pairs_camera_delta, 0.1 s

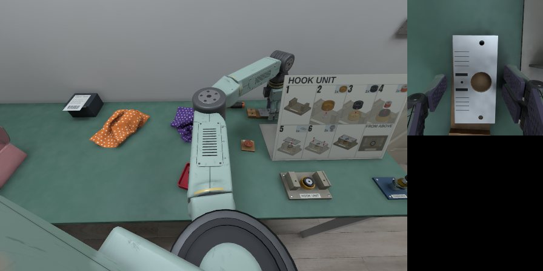R 331 -120 773, 18 63 75, 0 77 -64, 71. Base. Head 22 50. Camera 1324, 0 -64 -77

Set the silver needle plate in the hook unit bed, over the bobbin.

grip=-23 | base forward=+0 left=+0 turn_left=+0.0 | head pan=-0.1 tilt=+0.0
